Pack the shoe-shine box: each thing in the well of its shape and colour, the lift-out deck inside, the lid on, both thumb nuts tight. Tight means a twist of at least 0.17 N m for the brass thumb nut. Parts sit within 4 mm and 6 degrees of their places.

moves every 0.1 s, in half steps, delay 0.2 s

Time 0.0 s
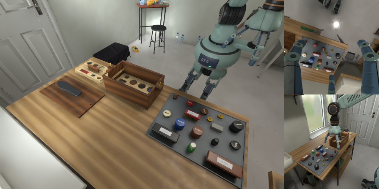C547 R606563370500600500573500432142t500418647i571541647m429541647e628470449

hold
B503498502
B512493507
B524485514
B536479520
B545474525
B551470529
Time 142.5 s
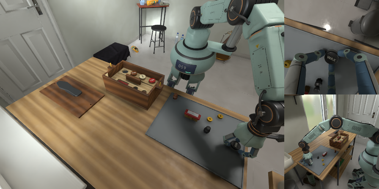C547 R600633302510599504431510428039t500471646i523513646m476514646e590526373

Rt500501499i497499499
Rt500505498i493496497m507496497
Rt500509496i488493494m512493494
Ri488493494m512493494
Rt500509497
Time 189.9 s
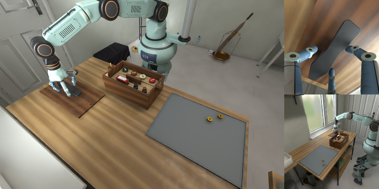C547 R394629380500600500454500411083t500450647i543524647m457525647e457541434

hold
hold
Rt500515500i489494500m511494500
Rt500513502
Rt500513501i489494500m510494500
Rt500513500i493496499m507496499
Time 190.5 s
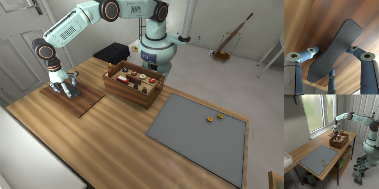C547 R394629380500600500454500411066t500460647i536521647m464521647e457541434

Rt500514499i491494498m504497500
Rt500514499i489491498m505497500
Ri490489497m506494499
Ri491486497m508492499
Ri494484496m508490498
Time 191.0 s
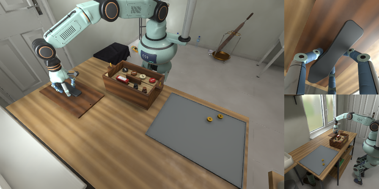C547 R394629381500600500453500412054t500465650i528520647m470519647e457541434

Rm507489497
hold
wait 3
R498496501i502499500m497500500
Ri503499500m495501500
Ri503498500m494500500
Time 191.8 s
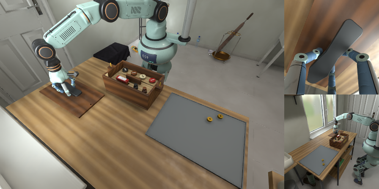C547 R394630380500600500453500412051t500464650i528517647m473517647e457541434

R500496500i503494500m494497499
Ri502490499m496493499
R502492499i500488498m499489498
R500472500
R500444500
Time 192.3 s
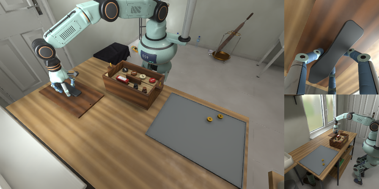C547 R394629381500600500453500412056t500466650i530521647m468520647e457540434

R501414502
R503392500
R507382502
R518386503502500499500
R545404506
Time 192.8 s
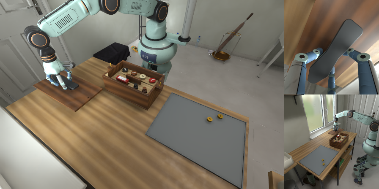C547 R394610380500600499454500411055t500464650i530518646m468518646e459528436

R573422508
R594444510503500497500
R606470511
R607484510502500496500
R610486510502500496500
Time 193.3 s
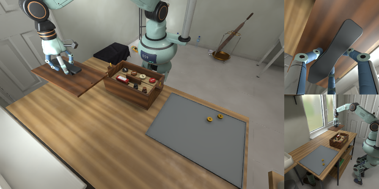C547 R411590382501600500454501411055t500464650i530518646m468518646e473503440

R611486511503500497500i499499501m504499501
R613486510503500497500i499498501m506498501
R611486511502500496500i499496501m506497502
R611486511502500496500i497491499m506492500
R608486511505500496500i496488498m506486498
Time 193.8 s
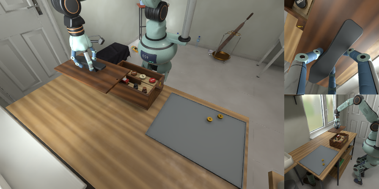C547 R441588385502600501453502412056t500466650i531521648m470522648e489486446

R611486511i495486497m505485497
R610486510502500496500
R610488510502498496500
R606494511
R593502509502500496500
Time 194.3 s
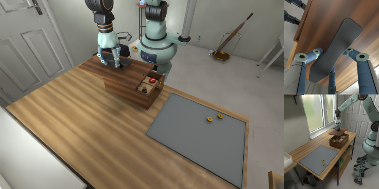C547 R471586388504600503454505412055t500463650i530516647m470518648e503477453

R561516505
R525526502
R506520500
hold
R500496500
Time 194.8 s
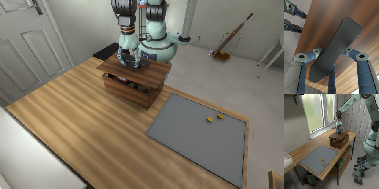C547 R488590389506600504454506411055t500463650i530516647m470518648e507476453

hold
R500496500
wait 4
R500498500
hold
hold
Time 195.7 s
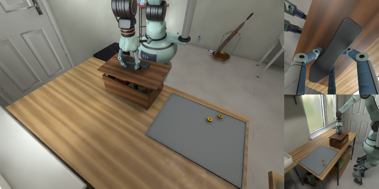C547 R488591389506600504454506411054t500463650i530516647m470518648e507476453

hold
R500500500501504504500
R500506497501508510500
R502508496501506510500
R503508497499504508500
R500508500
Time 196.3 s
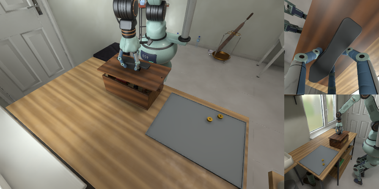C547 R488592389502600504451504413054t500463650i530516647m470518648e508476452

R500508500
R501504502
hold
hold
hold
